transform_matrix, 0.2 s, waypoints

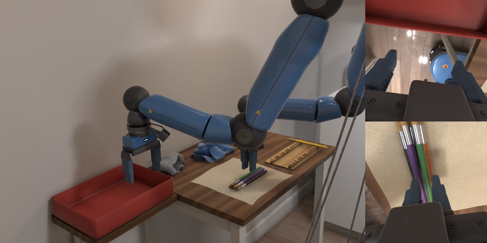R 416 7 50, 0 0 -100, 100 2 0, 21. L 504 409 156, 0 0 -100, 0 -100 0, 94. Base. Camera -393 1121 702, 67 -66 -33, -71 -70 -5
right matrix: -0.017 1.000 0.000 0.416 1.000 0.017 -0.003 0.007 -0.003 0.000 -1.000 0.050; gripper: 0.021
left matrix: 1.000 0.000 0.000 0.504 0.000 -1.000 0.000 0.409 0.000 0.000 -1.000 0.156; gripper: 0.094
base: 0.000 0.000 0.000

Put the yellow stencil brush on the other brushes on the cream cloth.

right matrix: -0.017 1.000 0.000 0.416 1.000 0.017 -0.003 0.006 -0.003 0.000 -1.000 0.064; gripper: 0.024
